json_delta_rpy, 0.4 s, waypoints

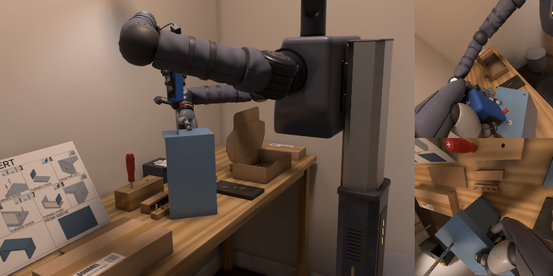R 455 74 269, -79 62 0, 9 12 -99, 9, tips 17 35 123, 20 60 125, 5 58 125, -12 56 121, -27 56 109. L 452 142 434, -5 3 -100, -5 100 3, 35, tips 19 -19 124, 23 -70 125, 7 -69 124, -10 -43 56, -22 -42 51. Base. Camera -384 1145 569, 56 -79 -23, -82 -57 -4

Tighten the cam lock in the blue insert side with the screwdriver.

{"right": {"position": {"x": 0.2, "y": 2.1, "z": -1.1}, "rotation": {"roll": -0.5, "pitch": 0.1, "yaw": 0.1}, "grip": 0.00, "thumb": {"thumb_x": 5.4, "thumb_y": 37.4, "thumb_z": -20.8}, "index": {"index_x": 0.8, "index_y": -16.4, "index_z": -6.2}, "middle": {"middle_x": 0.0, "middle_y": -13.6, "middle_z": -7.1}, "ring": {"ring_x": 0.6, "ring_y": -5.4, "ring_z": -2.2}, "little": {"little_x": 0.1, "little_y": -0.1, "little_z": 0.0}}, "left": {"position": {"x": -0.3, "y": 0.8, "z": -7.1}, "rotation": {"roll": 0.1, "pitch": 0.2, "yaw": -0.4}, "grip": 0.21, "thumb": {"thumb_x": -3.0, "thumb_y": -39.0, "thumb_z": -15.0}, "index": {"index_x": -1.3, "index_y": 20.3, "index_z": -5.6}, "middle": {"middle_x": -0.8, "middle_y": 16.5, "middle_z": -5.9}, "ring": {"ring_x": -0.1, "ring_y": 0.6, "ring_z": 0.2}, "little": {"little_x": 0.3, "little_y": 0.0, "little_z": 0.0}}}
